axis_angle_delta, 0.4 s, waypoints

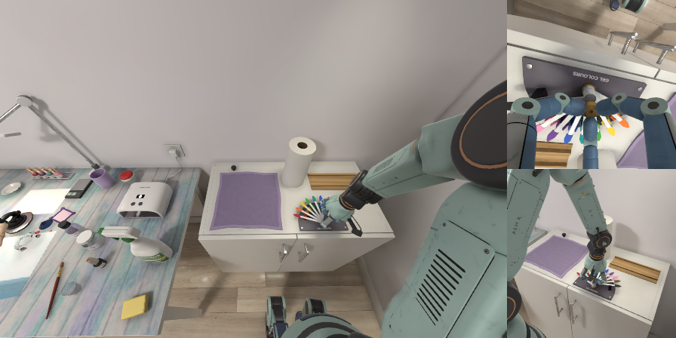R 355 -56 59, 7 12 -99, 18 97 13, 16, tips 0 -17 132, 13 7 132, -14 7 133. Base. Camera 50 215 697, 65 4 -76, 6 -100 0

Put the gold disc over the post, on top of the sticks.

position: -0.1 -0.1 -0.4; rotation: 0.03 0.96 -0.29 0.1; gripper: 0.1; thumb: 0.0 0.4 -0.3; index: -0.6 -0.3 -0.4; middle: 0.6 -0.4 -0.4
base: 0.0 0.0 0.0
